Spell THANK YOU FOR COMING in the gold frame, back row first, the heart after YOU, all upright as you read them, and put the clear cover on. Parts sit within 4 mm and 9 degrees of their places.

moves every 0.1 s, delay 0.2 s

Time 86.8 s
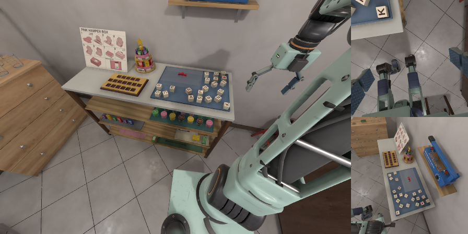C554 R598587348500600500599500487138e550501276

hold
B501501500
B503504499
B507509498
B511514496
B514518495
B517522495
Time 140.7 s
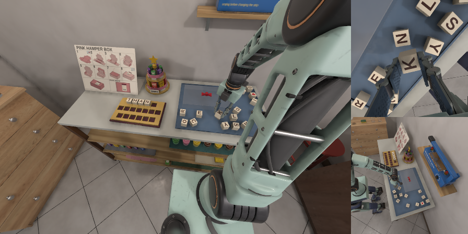C554 R556627354501600500565499424033e539504287

R443500517501515500500
R443500518501516500500
R444500518500516501500
R443500518500515501500
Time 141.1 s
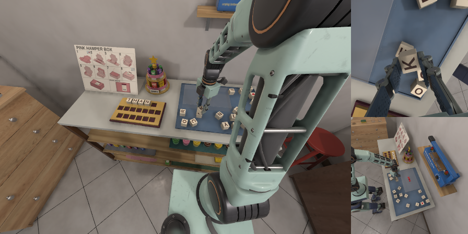C554 R534627361501600500548500412033e533505290

R443500518501515501500
R443500518501515501500
R444500518500515501500
R444500518500516500500
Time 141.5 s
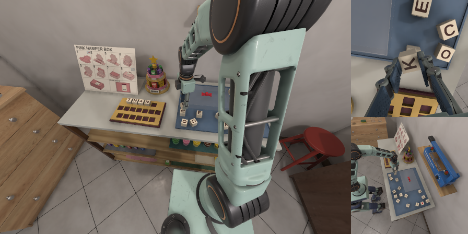C554 R506627369500600500524500403033e520511298

R443500518501516500500
R443501517501515501500
R449502516501514501500
R456503515501512501500
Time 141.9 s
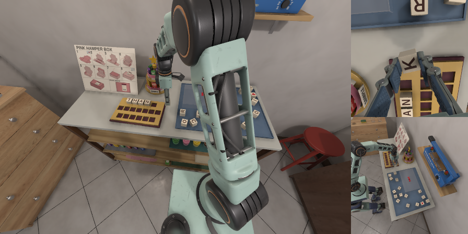C554 R481627377501600499501499400033e508519305

R469511510501508501500
R482518505500505501500
R492517502
R498511501
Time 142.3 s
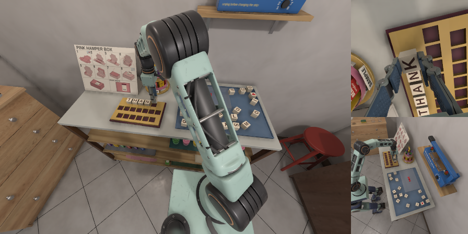C554 R464631382500600500485500401033e499527310

R500505500501500500500
hold
hold
hold
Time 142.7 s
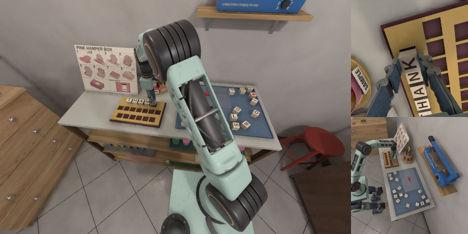C554 R463635382500600500484500401033e498528310

R501501500
R501503500
R500505501
R500506500
R500505500
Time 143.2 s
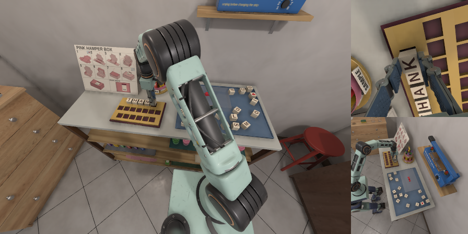C554 R463636382500600500484500401033e498529311

R500505500
R500505500
R500505500
R500504500
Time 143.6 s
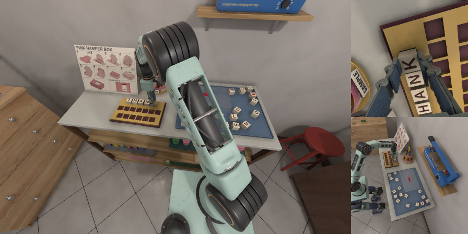C554 R463638382500600500484500401033e498530311

R500504500
R500504500
hold
hold
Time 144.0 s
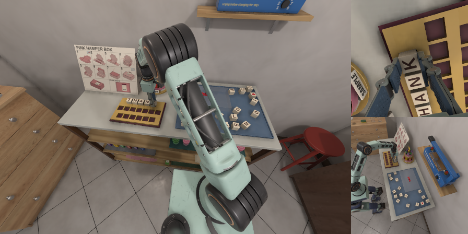C554 R463640382500600500484500401033e497530312

R500500500500500500510
hold
hold
hold
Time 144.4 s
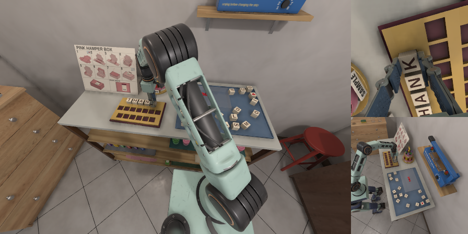C554 R463640382500600500484500401040e497530312

hold
R500495500
R500488500
R505480498
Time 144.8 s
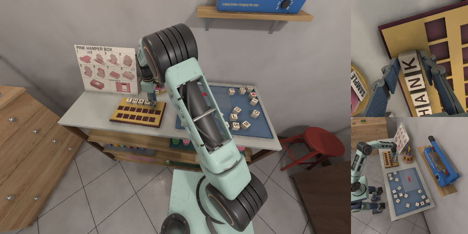C554 R463640382500600500484500401043e498530311

R512477495500499500500
R526484490499498499500
R540493485499496499500
R551499482500495499500
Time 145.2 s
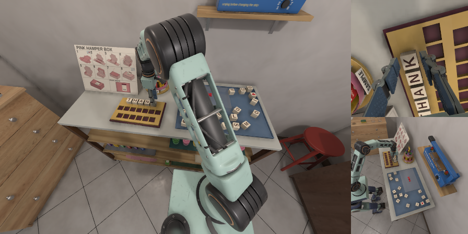C554 R469632380500600500486500401043e502524308

R555499480500495499500
R556500479499495498500
R557500479499495498500
R556500479499495499500
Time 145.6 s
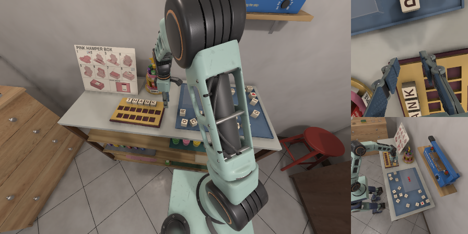C554 R492631372502600500493501400043e513514300

R556500479499495499500
R556500479499495498500
R557500478500495498500
R556500479500495498500
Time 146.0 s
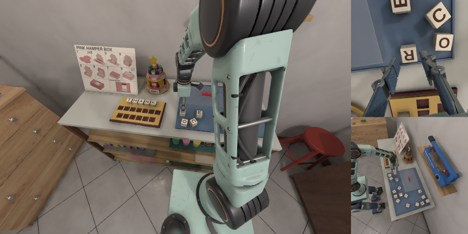C554 R517631363503600500501500400043e523508293

R557500479499495498500
R556500480499496498500
R556499479500496499500
R557499478500495499500
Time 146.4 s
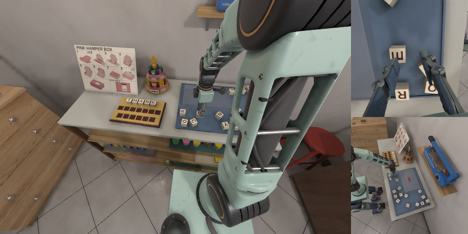C554 R542631354505600501508500400043e532504287

R556500480500495498500
R548501483499495498500
R541502485499496498500
R526504490
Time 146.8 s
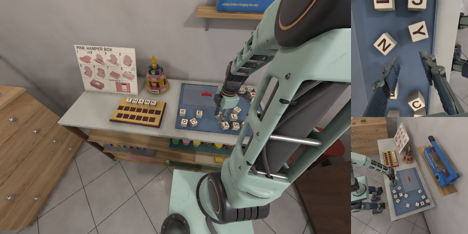C554 R565631345506600501516500401043e539502283

R513506495500499499500
R505505498
hold
hold
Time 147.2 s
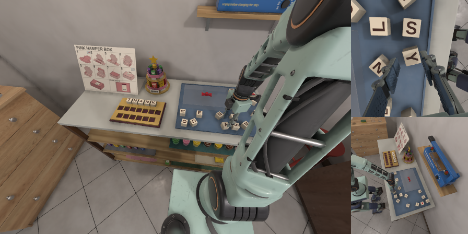C554 R573633342507600501518500402043e541503284

hold
R500505499
R499510497500501500500
R499513497
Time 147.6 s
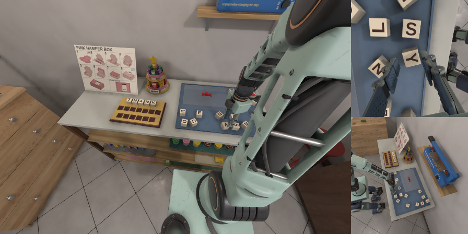C554 R573633342507600501518500402043e541503284

R500514499
R500513500
R500509500
R500505500
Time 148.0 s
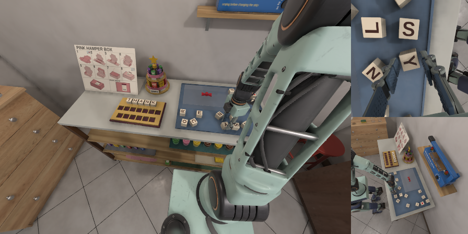C554 R573639341507600501517500401043e541504287

R500503500500500500485
hold
hold
hold
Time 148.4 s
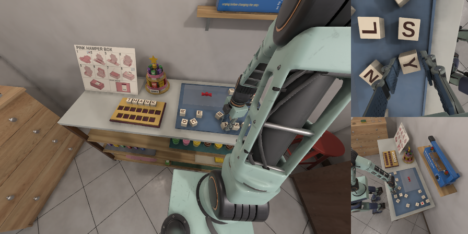C554 R573641341507600501517500401036e541505290

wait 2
R500499500500500500494
R500495500
R500489500
R499478500500499500500
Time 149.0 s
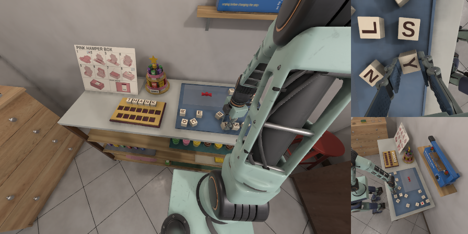C554 R573641341507600501517500401033e541505289

R496470501500498500500
R486474503500493500500
R474485506500487500500
R460494509499480500500
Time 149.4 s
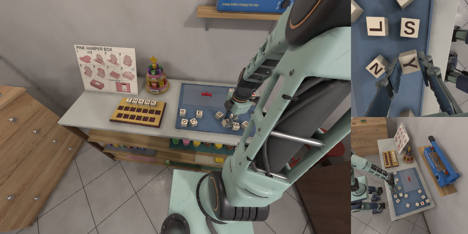C554 R571631342507600502520500402033e540501280

R448498511500475500500
R443500512500472500500
R442500512500471501500
R442500513500471501500
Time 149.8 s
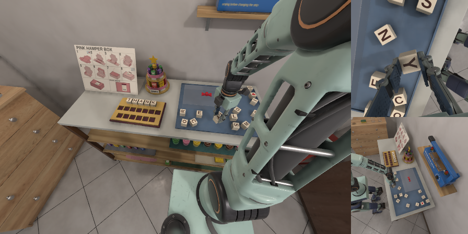C554 R552628346507600504550500413033e536501278

R441500513500471501500
R441501513500471501500
R441500513500471501500
R441500512500471501500
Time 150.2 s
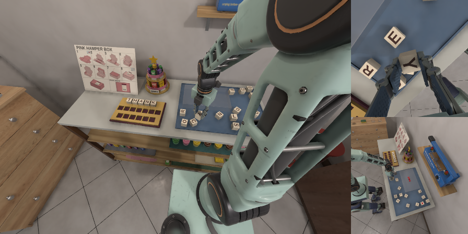C554 R527628351505600506582499443033e531502281

R441500512500471501500
R441500513500471501500
R442500513500471501500
R442500513500472501500
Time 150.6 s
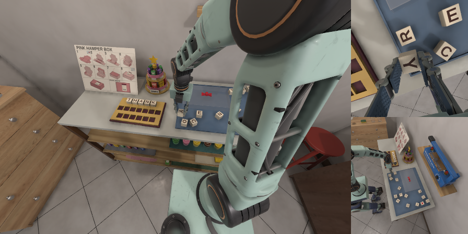C554 R504628356502600507598499478033e527504286

R441500513500471501500
R441501513500471501500
R441500512501471501500
R441500512501471501500
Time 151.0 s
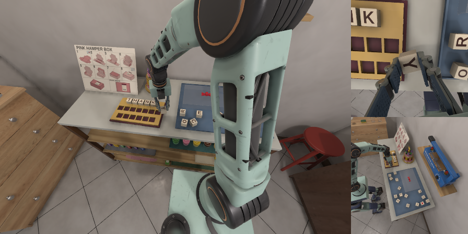C554 R476628362499600506596500527033e517511298

R442500512500472501500
R442500513500471501500
R441500513501471501500
R441500513501471501500
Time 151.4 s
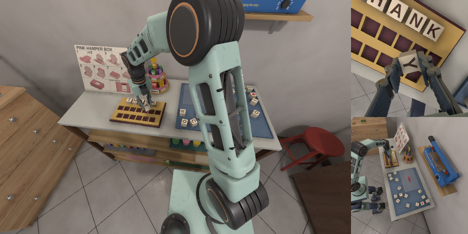C554 R450628367496600504576500565033e507522308

R441501513501472501500
R443500513501473501500
R448501512501475501500
R461506509501481501500
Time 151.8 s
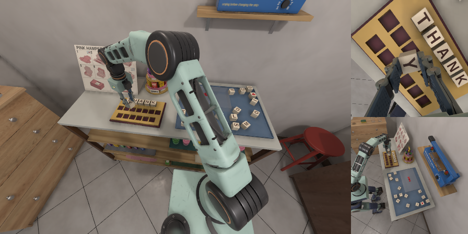C554 R424629372494600502541500591033e493540317

R475511506501488501500
R488511504501494501500
R496509502
R499506501
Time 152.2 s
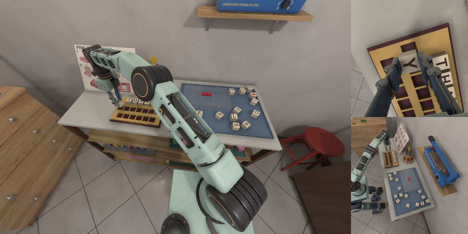C554 R410632375493600501517500599033e482556319

R500501500500500500500
hold
hold
hold
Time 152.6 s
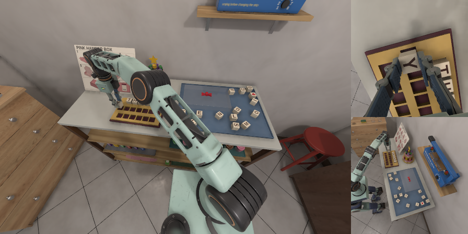C554 R409634375493600501516500599033e482557319

R500502501
R499504501
R499506500
R499506500
R500505500
